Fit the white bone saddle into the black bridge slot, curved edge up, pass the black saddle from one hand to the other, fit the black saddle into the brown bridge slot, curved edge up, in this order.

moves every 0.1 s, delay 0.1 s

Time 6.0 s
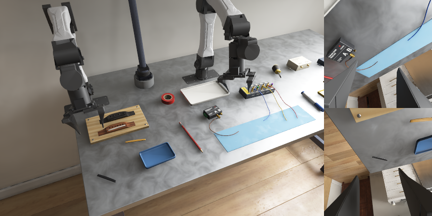C543 R441648377518590461593497536075 L580646430511593464588474461075

hold
R500500500502503498500
R501500501506509496500
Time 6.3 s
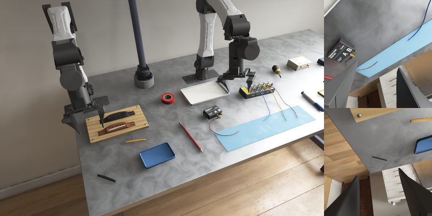C543 R441648377518590461593497536075 L580646430511593464588474461075

R503501505511516492500
R506502510515523490500
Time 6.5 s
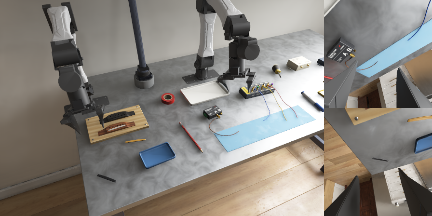C543 R441648377518592465595492529075 L580646430511593464588474461075

R509504516517528489500
R513505521519530489500
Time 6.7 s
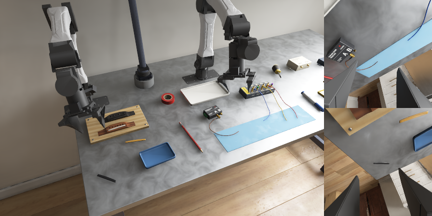C543 R443648380520594471598483511075 L580646431511593464588474461075

R516507525519530490500
R517510528520530491460
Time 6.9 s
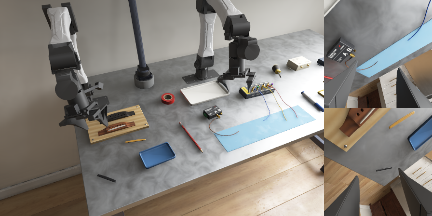C543 R446649384522595479596476489075 L580646430511593464588474461075

R516513529521531493460
R516513530520531494460
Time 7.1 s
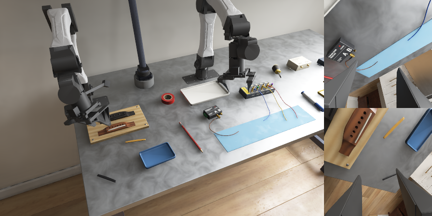C543 R449651389524596487590473466055 L580646430511593464588474461075

R516514528520531496468
R515516525520531497500
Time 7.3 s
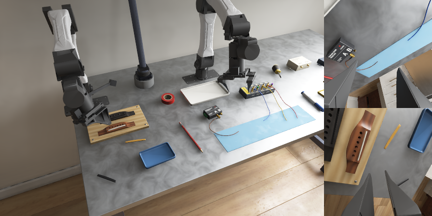C543 R452654394525597495580476444015 L580646431511593464588474461075

R512517520520530498500
R508517515518527499500
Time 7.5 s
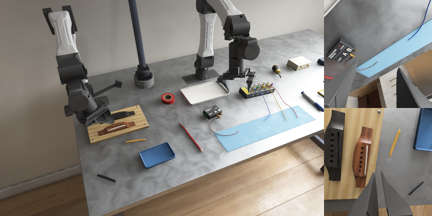C543 R455658399526596503565484426012 L580646430511593464588474461075

R505515509515521500500
R503512505511515500500
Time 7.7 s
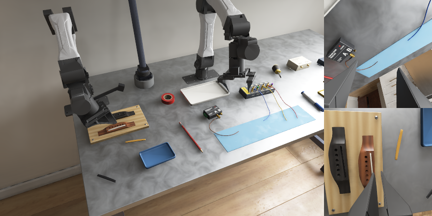C543 R456660401528596509551493414012 L580646431511593464588474461075

R501508502506509500500
R500504501
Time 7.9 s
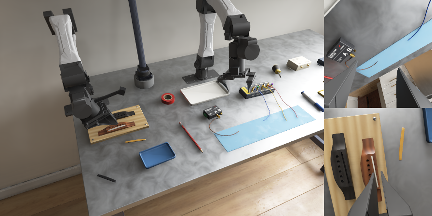C543 R456663402529595513543499410012 L580646430511593464588474461075

R500502500501501500500
hold
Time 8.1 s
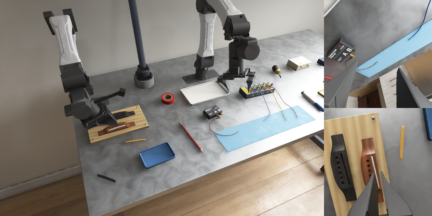C543 R456663402529595513542500409012 L580646430511593464588474461075

hold
R500502500502500500500
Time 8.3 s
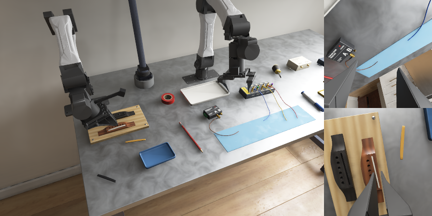C543 R456663402528595513542500409012 L580646430511593464588474461075

R500506501506499501500
R500509502508498502500
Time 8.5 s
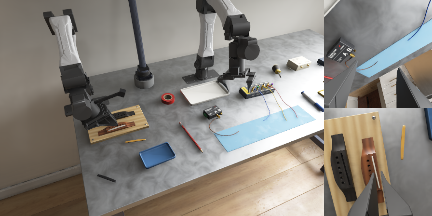C543 R456664402528595515542502409012 L580646431511593464588474461075

R500510502509498503500
R499509501506499502500
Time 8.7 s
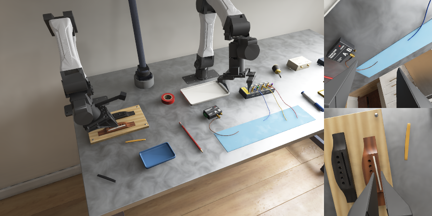C543 R456666403526594521544508410012 L580646430511593464588474461075

R499510499
R500509500
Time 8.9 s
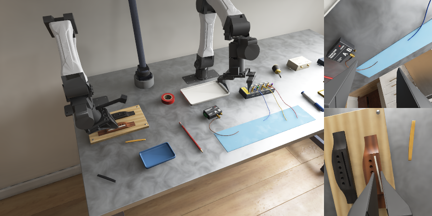C543 R456667403525594525544512411012 L580646431511593464588474461075

R500508500
R500506500
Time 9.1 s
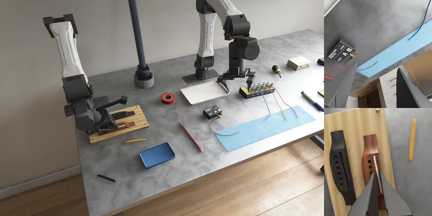C543 R456668403525594525544512411012 L580646431511593464588474461075

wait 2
R499507500501500500488
hold
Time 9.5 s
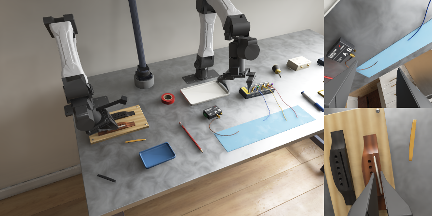C543 R456668403525594525544512411012 L580646431511593464588474461075

hold
hold
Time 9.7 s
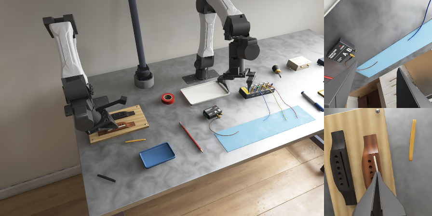C543 R456668403525593526544512411002 L580646431511593464588474461075

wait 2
R500500499500500500500
R500494499
R501488499500500500500
R501485500
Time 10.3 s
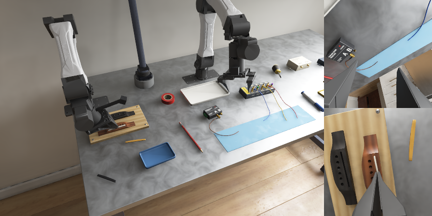C543 R456668403525593526544513411002 L580646430511593464588474461075

R498483509499500502500
R495484522500500505500
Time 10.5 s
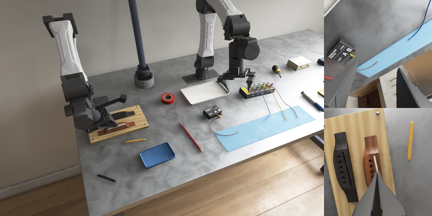C543 R456664403525593526544513411002 L580646430511593464588474461075

R494488534501499507500
R493496540502499508500
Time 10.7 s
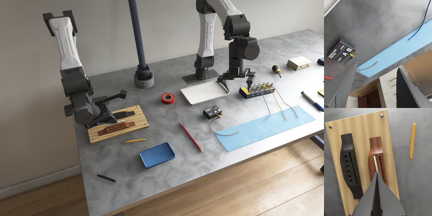C543 R455662406523594526544514411002 L580646431511593464588474461075

R493502534502500507500
R495505521501500506500
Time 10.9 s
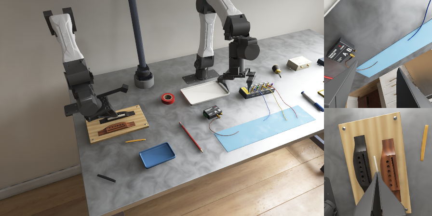C543 R454661414518595527544517412002 L580646430511593464588474461075

R497503510
hold
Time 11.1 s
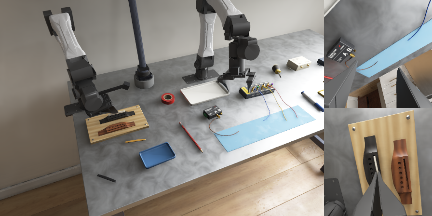C543 R453662418515595527543518412002 L580646430511593464588474461075

hold
hold
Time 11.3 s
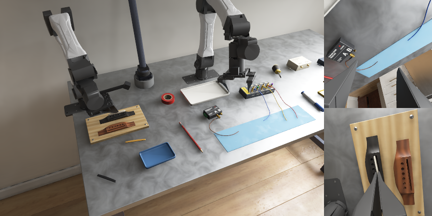C543 R453662419514595527543519412002 L580646431511593464588474461075

R497504503
R495508503
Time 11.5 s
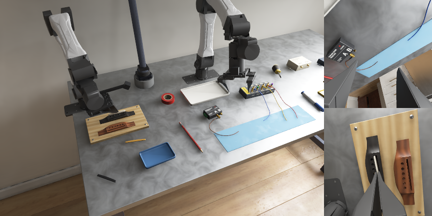C543 R453662419514595527543519412002 L580646431511593464588474461075

R494510502500500502500
R495510500
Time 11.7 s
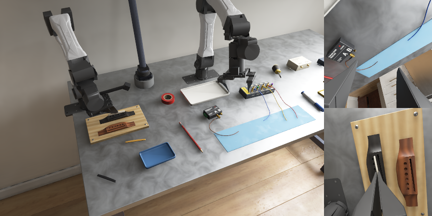C543 R452664419513595528543520412002 L580646431511593464588474461075

R497509499
R498509500
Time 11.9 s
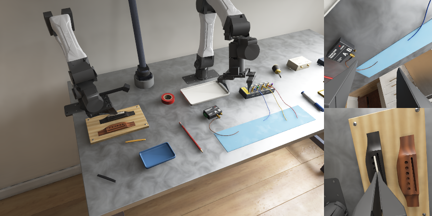C543 R452666419513595527543519412002 L580646430511593464588474461075

R499506499
R499504498
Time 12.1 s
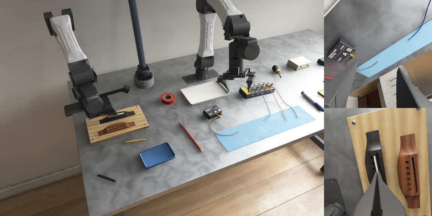C543 R452666419513595527543520412002 L580646431511593464588474461075

R500505495
R502505492
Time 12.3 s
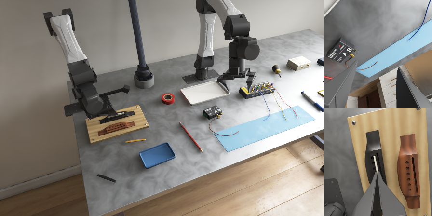C543 R452666419513595528543520412002 L580646431511593464588474461075

R503505490
R503505488498501500500
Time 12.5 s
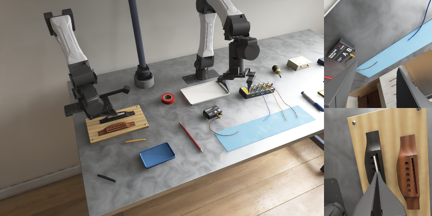C543 R452666419513595529543521412002 L580646430511593464588474461075

R503505488
hold
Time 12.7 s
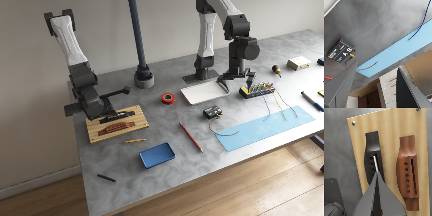C543 R452666419513594531543522413002 L580646431511593464588474461075

hold
hold
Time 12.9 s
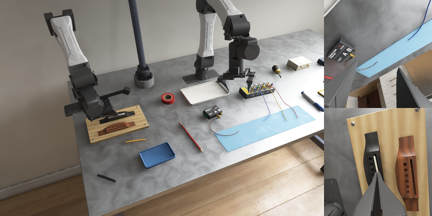C543 R453666418513594531543522413002 L580646431511593464588474461075

R502505489
R502504490496501501500
